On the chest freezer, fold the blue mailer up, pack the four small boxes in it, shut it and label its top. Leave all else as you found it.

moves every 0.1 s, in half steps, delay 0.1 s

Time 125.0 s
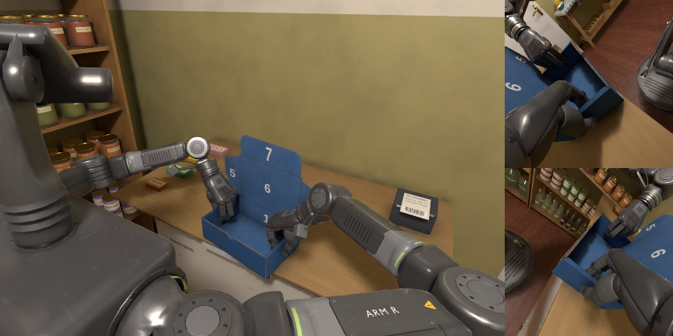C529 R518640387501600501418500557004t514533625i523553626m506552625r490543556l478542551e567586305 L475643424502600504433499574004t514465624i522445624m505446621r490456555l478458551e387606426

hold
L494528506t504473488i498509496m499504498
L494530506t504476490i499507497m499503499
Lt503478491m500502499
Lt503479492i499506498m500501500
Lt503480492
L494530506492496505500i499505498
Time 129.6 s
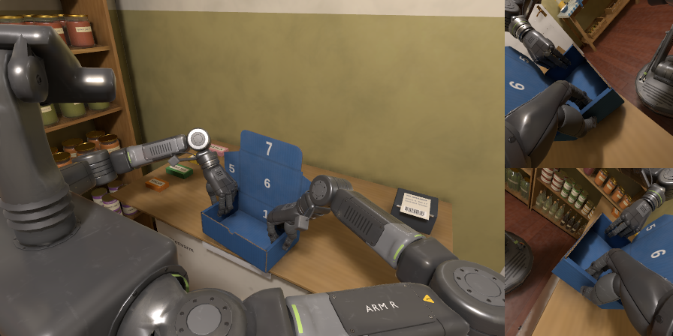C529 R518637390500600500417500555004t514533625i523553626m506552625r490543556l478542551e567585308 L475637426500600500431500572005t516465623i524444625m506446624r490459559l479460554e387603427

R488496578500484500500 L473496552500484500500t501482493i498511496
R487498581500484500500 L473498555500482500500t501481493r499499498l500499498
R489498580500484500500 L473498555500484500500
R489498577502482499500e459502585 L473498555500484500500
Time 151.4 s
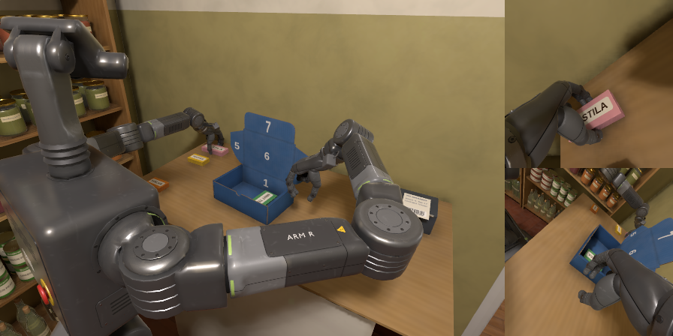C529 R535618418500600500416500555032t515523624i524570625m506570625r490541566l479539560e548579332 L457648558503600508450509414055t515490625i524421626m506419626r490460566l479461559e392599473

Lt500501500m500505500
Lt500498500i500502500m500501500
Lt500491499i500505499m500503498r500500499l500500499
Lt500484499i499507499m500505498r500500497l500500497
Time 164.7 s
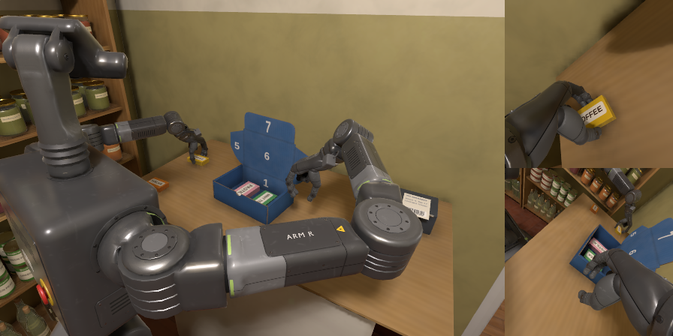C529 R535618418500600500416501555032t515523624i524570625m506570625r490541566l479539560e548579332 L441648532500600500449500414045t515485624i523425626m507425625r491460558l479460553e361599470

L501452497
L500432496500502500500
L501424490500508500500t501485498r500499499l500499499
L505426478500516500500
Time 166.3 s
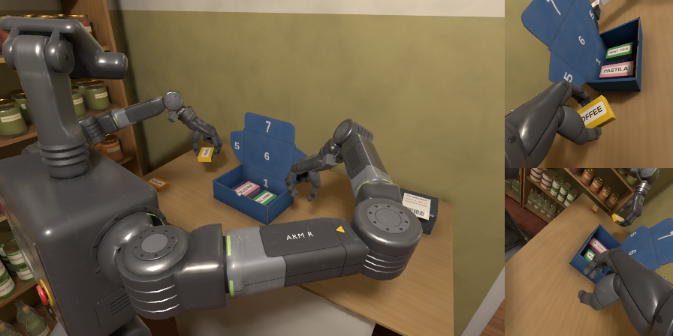C529 R535618418500600499416501555032t515523624i524570625m506570625r490541566l479539560e548579332 L459622490500600500400500505045t515485624i523426626m507425625r490458556l478458551e364593472

L602500422500536500500e601504510
L604500421500536500500e605498505
L603498424500534500500
L602502422499534498500
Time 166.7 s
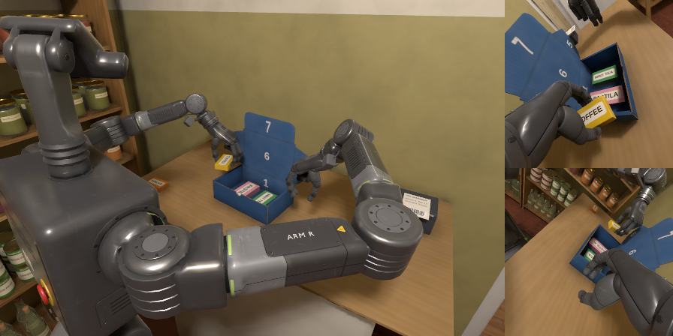C529 R535618418500600500416501555032t515523624i524570625m506570625r490541566l479539560e548579332 L479622475500600500405500531045t515485624i523426626m507425625r490458556l478458551e383594474

L602500422499534498500
L602502422499536498500
L591500431502532499500
L572498446502524499500
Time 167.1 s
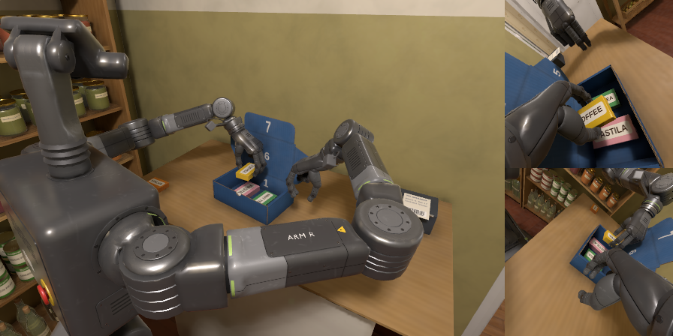C529 R535618418500600499416500555032t515523624i524570625m506570625r490541566l479539560e548579332 L499623460500600499415500553045t515485624i523426626m507425625r490458556l478458551e406595471

L544496465502516499500
L520498483
hold
hold
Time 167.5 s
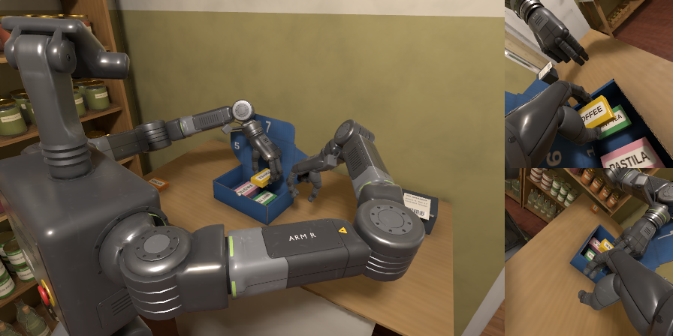C529 R536618418500600500416500555032t515523624i524570625m506570625r490541566l479539560e548579332 L510623452500600500423500563045t515485624i523426626m507425625r490458556l478458551e419594466

hold
hold
hold
L496498500
hold
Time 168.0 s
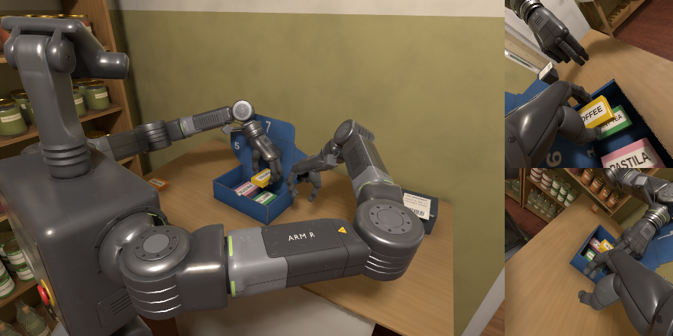C529 R535618418500600500416500555032t515523624i524570625m506570625r490541566l479539560e548579332 L510623452500600500422500563045t515485624i523426626m507425625r490458556l478458551e419594466

Lt502485498i500507499m499508498r500499499
L496498500
hold
hold
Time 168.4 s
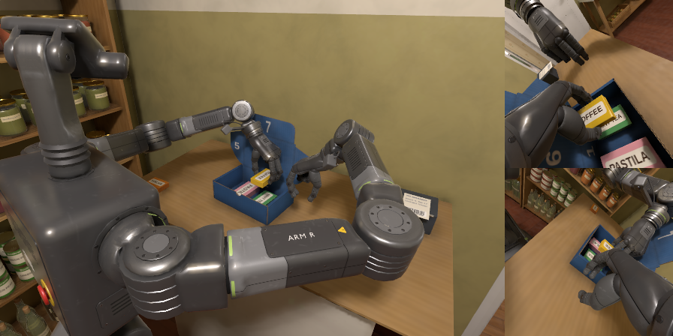C529 R535618418500600500416500555032t515523624i524570625m506570625r490541566l479539560e548579332 L510623452500600500422500563045t516485624i524426626m506426625r490457556l478458551e419594466

L496520498
L495544496e493518500
L495562496
L495558496
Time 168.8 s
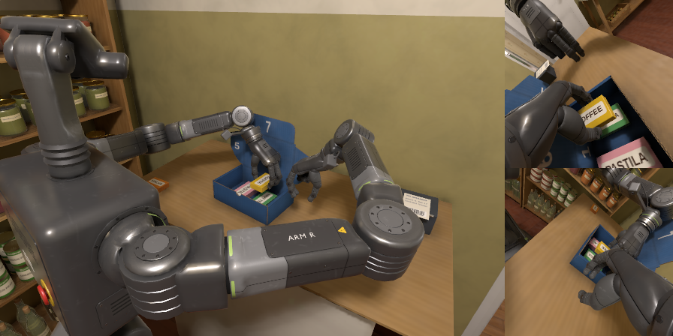C529 R535618418500600500416500555032t515523624i524570625m506570625r490541566l479539560e548579332 L510629452500600500422500563045t516485624i524426626m506426625r490457556l478458551e418596466

L495554496
L496546498
L497534499
L499522498
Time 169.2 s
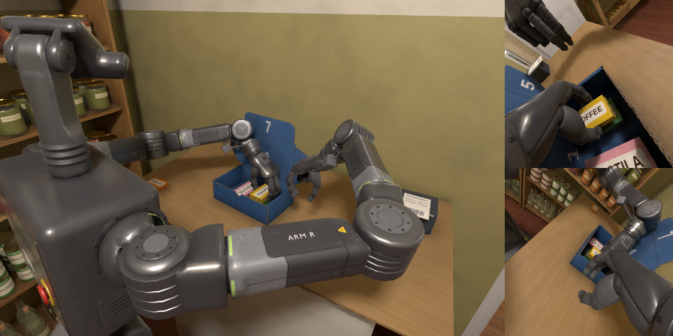C529 R535618418500600500416500555032t515523624i524570625m506570625r490541566l479539560e548579332 L509640452500600500422500563045t516485624i524426626m506426625r490457556l478458551e416602466

L499508498
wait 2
L497500499t500488499i499506499m500506499
L497502499t500496500i500502500m500502500
Lt500501500i500499500m500499500
Lt500501500i500498500
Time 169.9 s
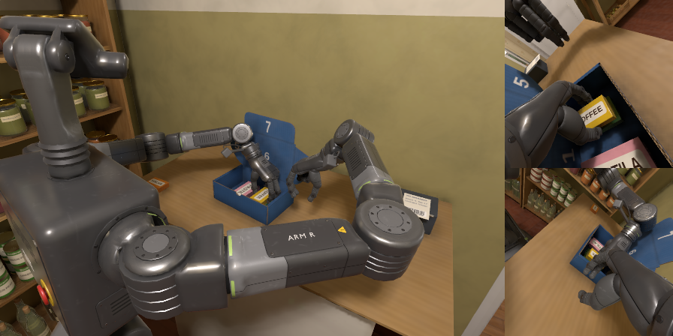C529 R535618418500600500416500555032t515523624i524570625m506570625r490541566l479539560e548579332 L509642451500600500422500563046t516486625i524425626m506425625r490457556l478458551e416603465

L497500499t500501500i500498500m500498500
L497492499t500502500i500498500m500498500
L497464499t500505500i500493500m500493500r500501501l500501501
L497432499t500510500i500488500m500488500r500501502l500500503
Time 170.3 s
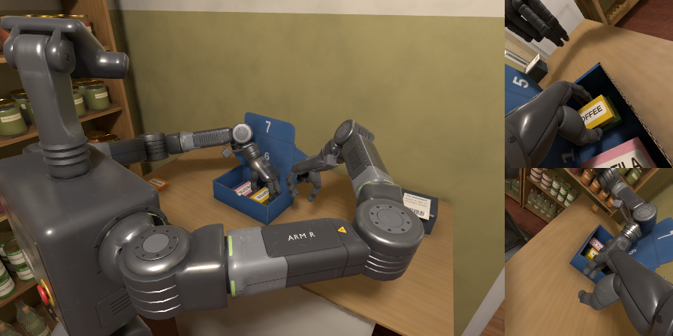C529 R535618418500600500416500555032t515523624i524570625m506570625r490541566l479539560e548579332 L509642451500600500422500563051t516488625i524423626m506423625r490457556l478458551e416603465

L497410499t499514500i500484500m500484500r500501505l500501503
L493408504500498500500t499514500i500485500m500484500r500501504l501502506e504450510
L476424518500490500500t499508500r500501507
L450446536500480500500l500500503
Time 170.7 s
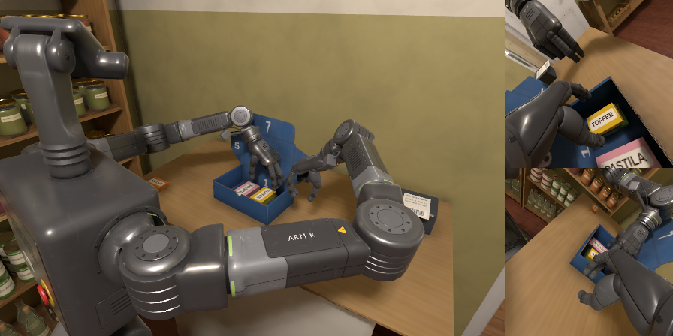C529 R535618418500600500416500555032t515523624i524570625m506570625r490541566l479539560e548579332 L509625452500600500422500562085t515504625i524404626m506404626r490459560l478460556e417596466

L422472556500468500500r500501504l500500502
L401488571500460500500r500500502
L391500578500456500500
L391502578500456500500l501500501e376498516
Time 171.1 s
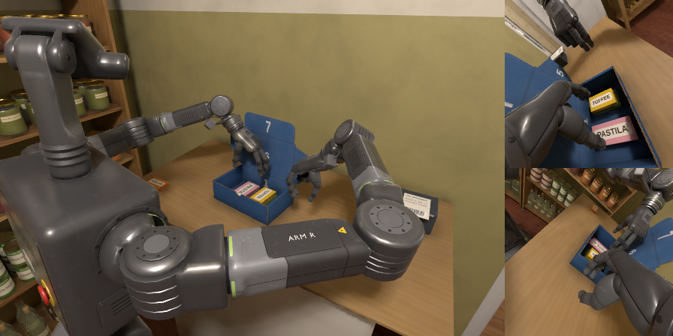C529 R535618418500600500416500555032t515523624i524570625m506570625r490541566l479539560e548579332 L494621463500600500410500543088t515505625i524402626m506402625r490460565l478461559e402594472

L394500576498456501500
L394500576498456501500
L394502576500456500500
L393502574500456500500
